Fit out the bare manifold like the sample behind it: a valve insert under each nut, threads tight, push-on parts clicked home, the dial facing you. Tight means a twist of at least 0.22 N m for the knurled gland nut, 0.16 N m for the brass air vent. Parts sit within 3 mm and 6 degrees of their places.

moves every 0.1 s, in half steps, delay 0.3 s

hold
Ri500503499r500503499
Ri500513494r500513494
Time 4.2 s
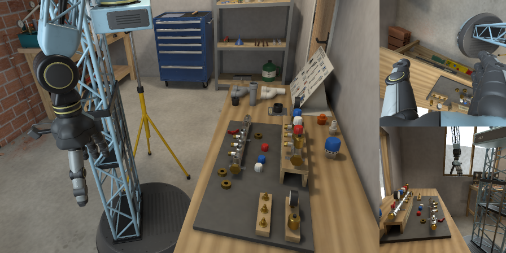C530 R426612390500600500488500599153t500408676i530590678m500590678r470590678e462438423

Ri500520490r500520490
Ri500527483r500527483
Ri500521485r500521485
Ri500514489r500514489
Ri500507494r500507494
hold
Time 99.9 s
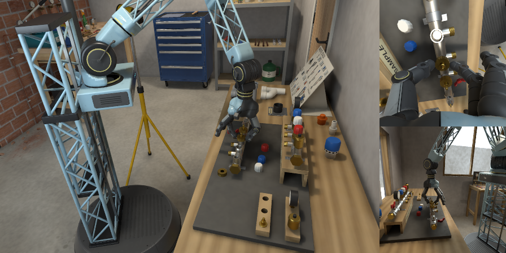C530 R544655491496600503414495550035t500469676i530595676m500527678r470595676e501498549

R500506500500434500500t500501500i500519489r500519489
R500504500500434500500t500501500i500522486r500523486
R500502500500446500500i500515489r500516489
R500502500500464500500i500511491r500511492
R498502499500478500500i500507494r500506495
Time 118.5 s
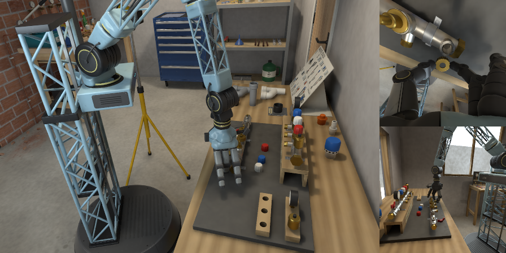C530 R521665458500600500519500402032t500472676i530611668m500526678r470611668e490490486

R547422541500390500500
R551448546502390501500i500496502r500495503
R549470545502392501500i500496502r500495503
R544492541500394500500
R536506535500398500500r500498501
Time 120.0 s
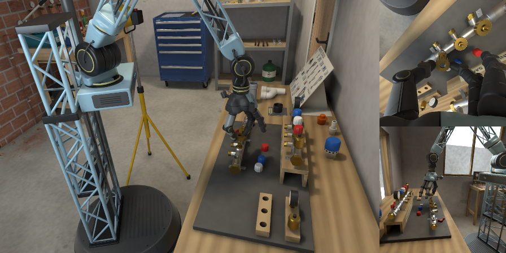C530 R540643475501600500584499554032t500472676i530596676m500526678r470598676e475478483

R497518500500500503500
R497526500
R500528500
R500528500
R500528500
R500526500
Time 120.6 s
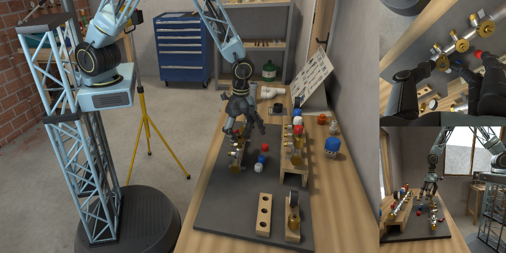C530 R539647476499600500584500554032t500472676i530596676m500526678r470598676e478480482

R500522500
R499514502498512499500
R500506500498528499500
R500500500500552500500
R500500500500574500500
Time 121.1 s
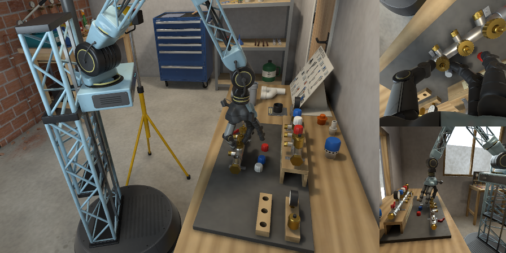C530 R539653475499600500584500554032t500472676i530596676m500526678r470598676e482484481

R500500500500594500500
R499500502500604500500
R500500500500610500500
R500500500500612500500
R500500500500612500500e516500546
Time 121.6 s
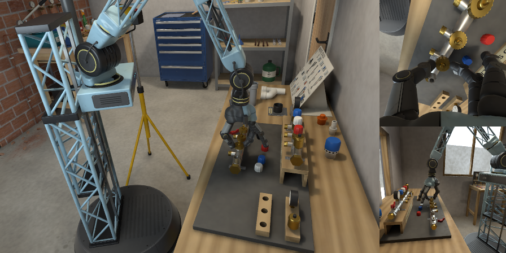C530 R539654475500600500600500506032t500472676i530596676m500526678r470598676e485484488

R500500500500612500500
R500500500500612500500
R499500502499612502500
R499500502499612502500
R500500500500612500500
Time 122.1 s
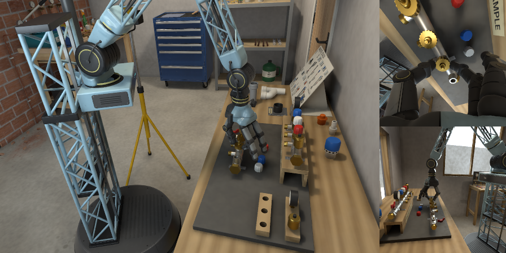C530 R539654475500600501568500426032t500471676i530596676m500526678r470598676e489484500

R500500500500612500500
R500500500500612500500
R499500502499612502500
R499500502499612502500
R500500503499610502500
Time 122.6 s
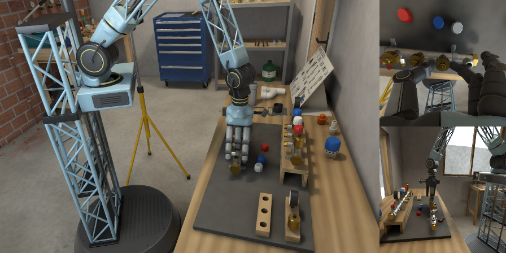C530 R539654475501600501465501406032t500471676i530596676m500526678r470598676e494486514

R500500500498606499500
R500498500498598499500
R499498502500588500500
R499500502499566502500
R500500500499544502500
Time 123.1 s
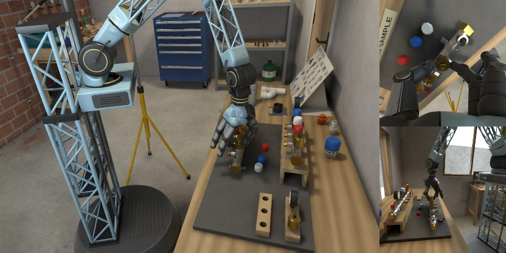C530 R539654475500600500405500468032t500471676i530596676m500526678r470598676e499491530

R500498500500522500500
hold
hold
hold
Rt500504499i500499500m500493498
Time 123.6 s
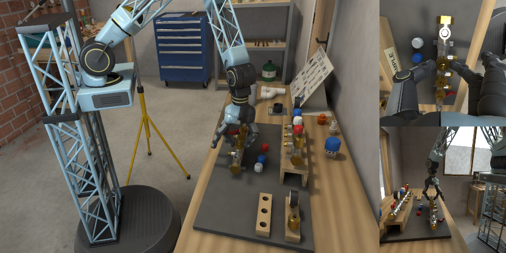C530 R539654475500600499404500528032t500471676i530596676m500526678r470598676e501495538

Rt500501500i500499500m500499500
R499498502t500499500i500501500m500501500
Ri500501500
Rt500499500m500501500
R500498500t500499500
R500488500500494500500t500496500m500503500
R500480500500482500500
R498480499500454500500i500508496r500508496
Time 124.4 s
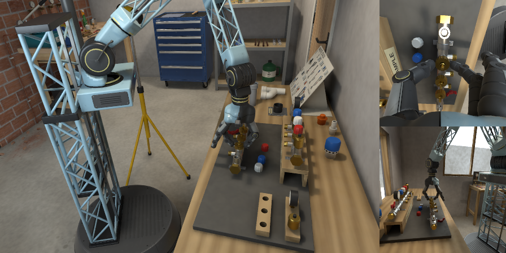C530 R539654476500600500404500529035t500470676i530596676m500528678r470598676e501495538

R498488499500428503500i500516491m500502500r500515491
R500496497500406503500i500521487r500519487
R501500498500396500500i500518487r500516488
R501500498500390500500i500511491r500512490
R501500498500388500500i500507494r500508494
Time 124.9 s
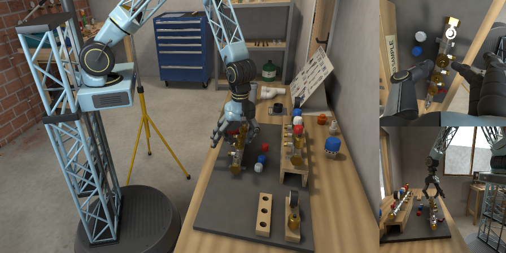C530 R539651476500600500400500500042t500466676i530603672m500531678r470605672e498491535

R501500498500386500500i500505496
R501500498500386500500r500502498e478480438
R500500500499386502500i500501499
R500498500500386500500r500502498
R499500502500386500500r500503497
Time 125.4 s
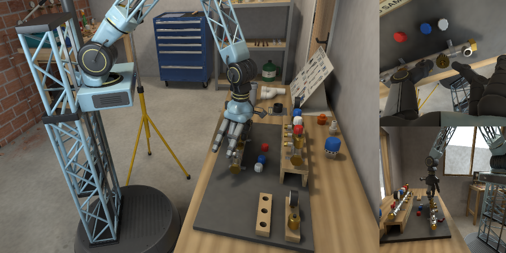C530 R539651475500600499443499418043t500466676i530623658m500532678r470624657e494485521

R498500499498386499500i500503497r500503497
R500500500498386499500r500505496
R502500501500386500500r500503497
R500500500500386500500r500505496
R500500500501386498500
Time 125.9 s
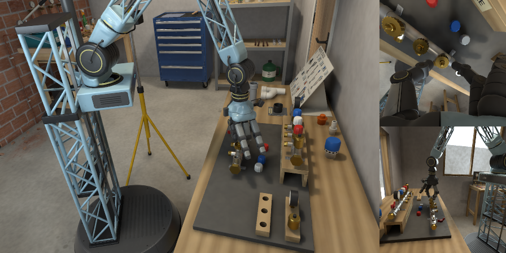C530 R539651475501600498531498405043t500466676i530622660m500532678r470621660e489482507

R499500502501386498500
R498500499501388498500r500501499
R498504499501396498500
R500506500501410498500
R500514500501438498500
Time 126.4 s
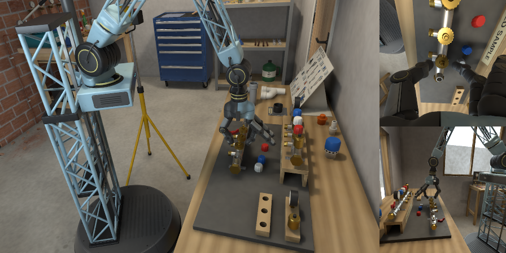C530 R539651476504600499599496487043t500465676i530622659m500532678r470625657e483481492

R500522500500464500500
R499518502500486500500
hold
hold
R498500499500500500500
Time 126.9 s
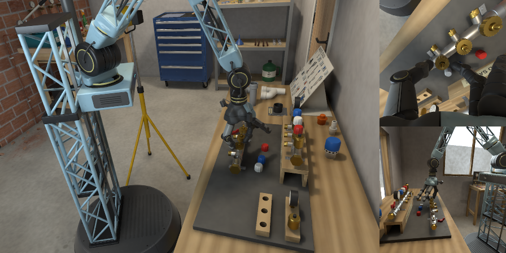C530 R539653476504600502586495551043t500466676i530622659m500532678r470625657e480484480

hold
R500500500t500502500i500502498m500499500
Rt500506500m500495500
R500502500
R500502500t500506500i500503497m500495500
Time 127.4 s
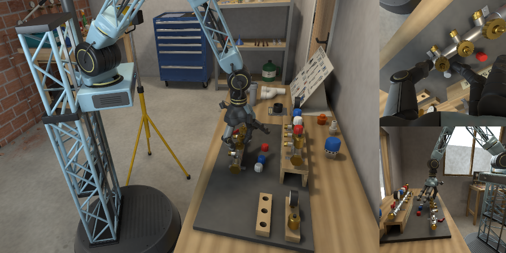C530 R539655476504600502584495554043t500466676i530622659m500532678r470625657e481484479

Rt500501499m500495500
Rt500503499m500497499
R502500501500502500500t500508498i500501499m500490497r500496503
R500500500500512500500t500514496i500497502m500483494r500493506
R500500500500526500500t500516495i500494505m500481493r500493506
R502500501500548500500i500493505m500480493r500492506
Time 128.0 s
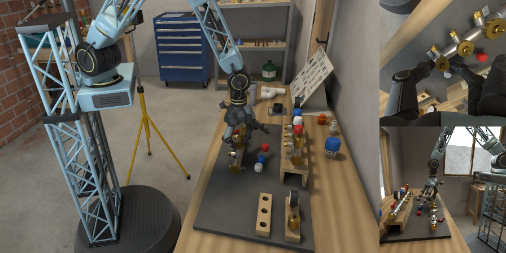C530 R539655476504600502584496554034t500469676i530621661m500527678r470625657e481484479

R502500501500570500500i500495503r500492506
R502500501500592500500i500496503r500492506
R502500501500606500500i500493504r500492505
R500498500500612500500r500492505
R500498500500612500500i500496502r500492505
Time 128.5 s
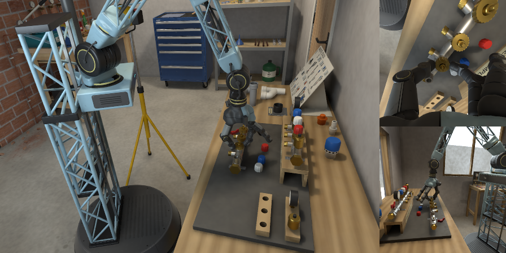C530 R539655476504600501598496518031t500472676i530610668m500525677r470613666e483484484

R500500500500612500500i500495502r500492505
R502500501497612500500i500494503r500494503
R500498500497612500500e525508569
R500498500499612502500i500494503
R498500499500614500500r500497501
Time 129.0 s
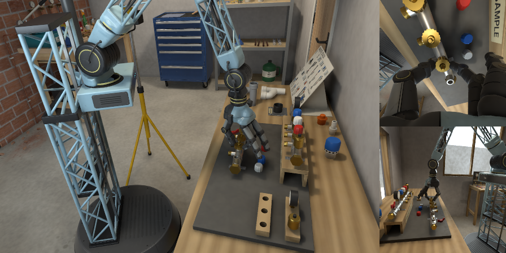C530 R539655475503600498569496428031t500472676i530602673m500525677r470601674e488483500

R500500500500614500500
R500500500497612500500r500497501
R500500500499610502500
R499500502499612502500
R497500500500612500500
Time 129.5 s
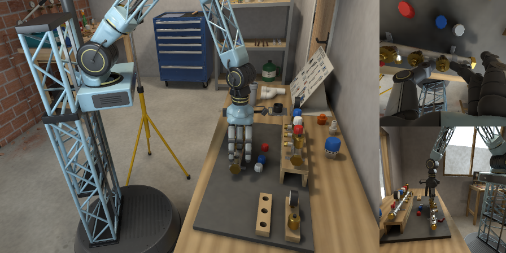C530 R539655475499600496476496403030t500472676i530595676m500525678r470596676e494486516

R499500502500610500500
R499500502499608502500
R499500502499600502500
R499500502499588502500
R499498502500568500500
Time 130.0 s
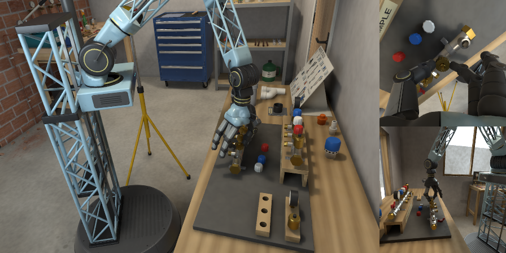C530 R539655475496600499406496467030t500472676i530595676m500525678r470595676e500493531

R499500502500546500500
R499500502500524500500
hold
hold
R499498502t500512496m500483494
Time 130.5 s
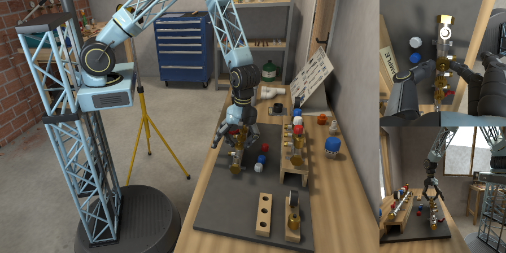C530 R539655475496600501404495526030t500472676i530595676m500525678r470595676e504499540

Rt500505499m500493498
R499498502t500499500m500500501
Rm500501500
R499498502
R500498500500498500500t500500499m500501499
R500488500500492500500t500498500m500502500
R500480500500480500500t500496500m500504500
R498480499500454500500
R498488499500428500500t500498500i500512494r500512494
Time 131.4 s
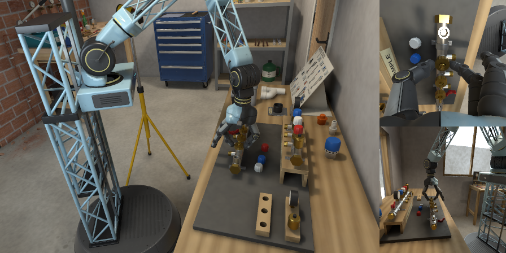C530 R539655476496600502405495530035t500469676i530595676m500527678r470595676e503499541

R500494497500408500500i500517491m500502500r500520489
R500498500500396500500i500517490r500520488
R500500500500392500500i500513491r500516489
R500500500500390500500i500510492r500511491
R500500500501390498500i500510492r500507494
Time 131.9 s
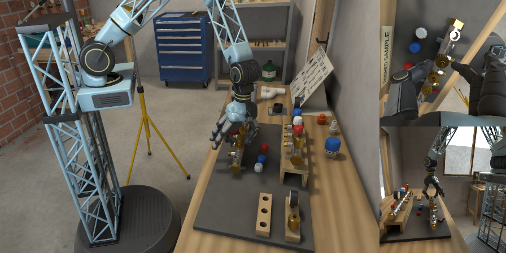C530 R539651475495600499402495483042t500466676i530605672m500531678r470606671e500493536

R498500499501388498500i500507494r500504496
R500498500500386500500
R500498500500386500500i500501499
R500500500500386500500i500503497
R498500499502386501500
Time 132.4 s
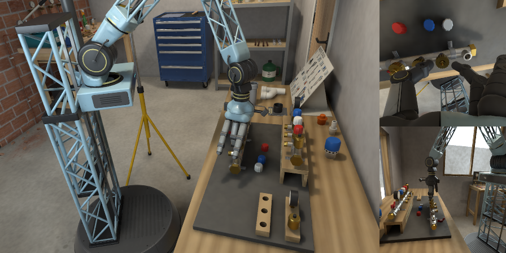C530 R539651475498600496450496413043t500466676i530622660m500532678r470623659e494486523

R500500500502386501500
R500498500501386498500
R500500500501386498500i500504496
R498500499502386501500
R500500500502386501500
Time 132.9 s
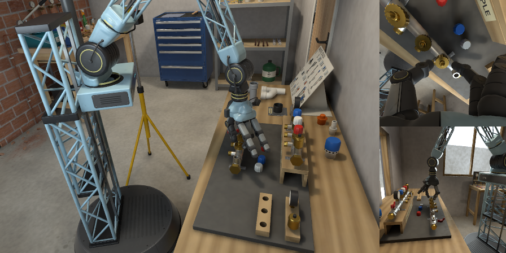C530 R539651475502600496557496418043t500466676i530622659m500532678r470624657e489482507

R500500500500388500500
R498502499501396498500
R500506500503408500500
R500514500502434501500
R500520500500462500500
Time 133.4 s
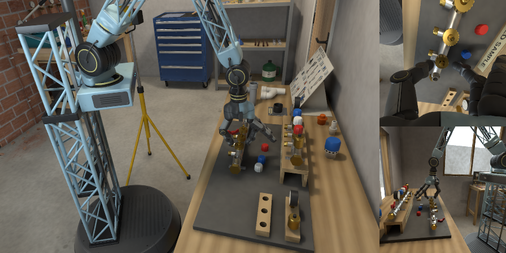C530 R539651475504600500600496505043t500466676i530622659m500532678r470624657e482481490

R500518503500484500500
hold
hold
hold
Rt500501500i500503498m500499500
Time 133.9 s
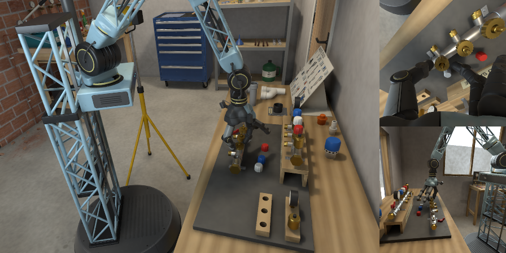C530 R539654476504600502584496554043t500466676i530622659m500532678r470624657e481484480

R500502500t500505500m500496500
Rm500495500
Rt500505500m500495500
Rt500500499m500495500
R500500500500502500500t500499500m500495500
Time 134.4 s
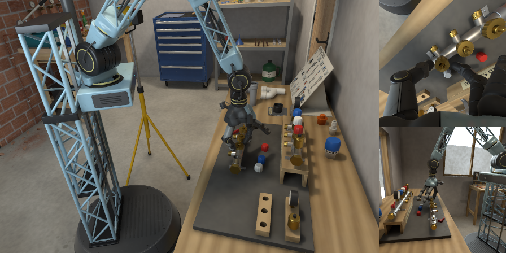C530 R539655476504600503584496554042t500466676i530623658m500531678r470624657e481484480

R500500500500512500500t500503499m500497499
R500500500500526500500t500509498i500496504m500491497r500496503
R500500500500550500500t500514496i500493506m500483494r500493506
R500500500500574500500t500515496i500493506m500481493r500492506
R500500500500594500500t500515496i500492506m500481493r500492506
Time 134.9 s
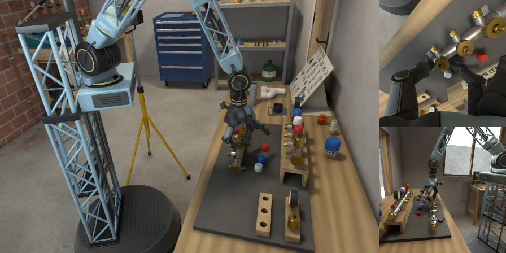C530 R539655476504600503586496551034t500469676i530625657m500525678r470624657e482484480

R500500500500606500500i500492506r500492506
R500498500500610500500i500492506m500480493r500492505
R500498500497612500500i500492505r500492505
R500500500497612500500i500492505r500492505
R502500501499612502500i500492505r500493504
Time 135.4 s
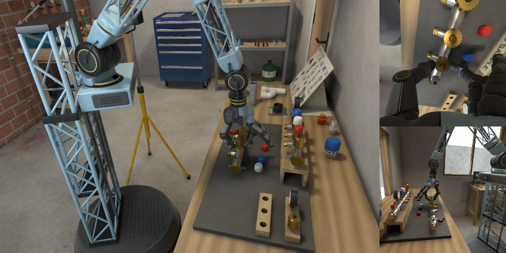C530 R539655475504600500599496487031t500471676i530615665m500525678r470614665e486483491

R500500500500612500500i500492504r500493504
R500500500500612500500r500493504
R500498500499612502500i500496502r500494503
R500500500499612502500i500495502r500494503
R499500502497612500500
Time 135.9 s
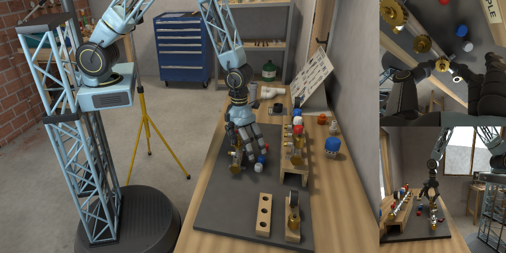C530 R539655475502600497542496409030t500471676i530602673m500525678r470602672e492485509

R499498502497612500500
R499500502500612500500e520524555
R499500502500610500500
R499500502500610500500
R499500502499606502500
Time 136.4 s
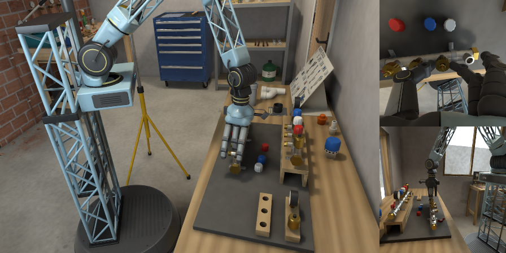C530 R539655475498600496447496416031t500471676i530595676m500525678r470595676e498490526

R499500502499598502500
R499500502500588500500
R499500502500566500500
R499500502500544500500
R499500502500522500500
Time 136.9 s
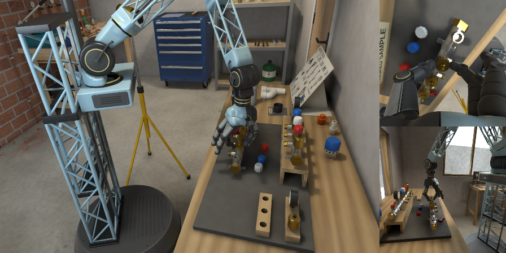C530 R539655475496600500400496494030t500472676i530595676m500525678r470594676e503497538

hold
hold
R499498502t500511497m500484495
Rt500504499m500494498
R499498502t500499500m500501500
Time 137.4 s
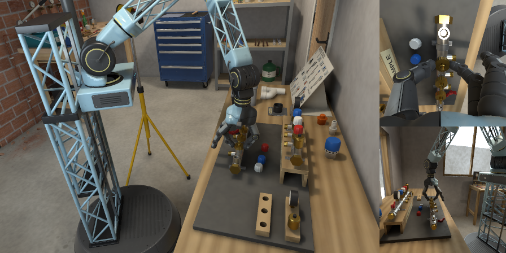C530 R539655475496600501405496530030t500472676i530595676m500525678r470594676e504500542

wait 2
R499498502t500499500m500501500
R500488500500492500500t500498500m500502500
R500480500500480500500t500496500i500509496m500505500r500509496
R498480499500454500500i500517491r500517491
R498488499500428500500i500517490r500517490
R500496500500406500500i500516489r500516489
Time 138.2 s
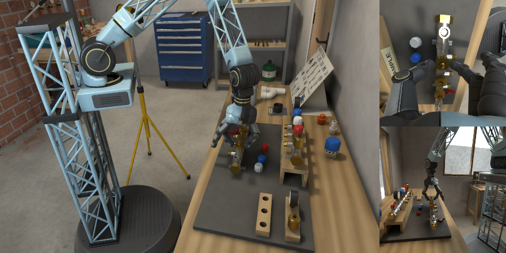C530 R539654476496600501404496526037t500468676i530595676m500528678r470595676e503499542

R501498498500396500500t500500499i500514489r500514489
R500498500500392500500i500511492r500511492
R498498499500392500500r500507495
R498500499500392500500i500503498
R501500498500392500500r500501499
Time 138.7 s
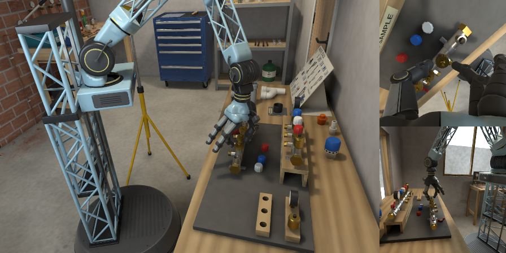C530 R539652476496600498407496464043t500465676i530618663m500532678r470617663e499492535

R501500498500390500500
R500498500500388500500
R500500500500386500500
R500500500502386501500i500501499r500502498
R500500500502386501500
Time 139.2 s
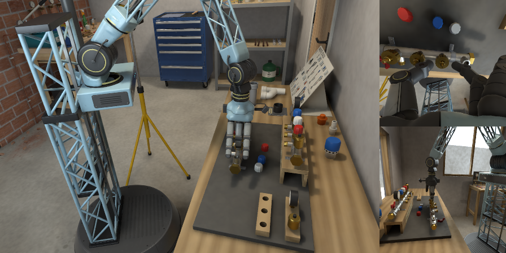C530 R539652475499600495487495401043t500466675i530624658m500532678r470623658e494485522

R498498499503386500500
R500498500501386498500r500503497
R500500500501386498500
R500500500502386501500
R498500499502386501500
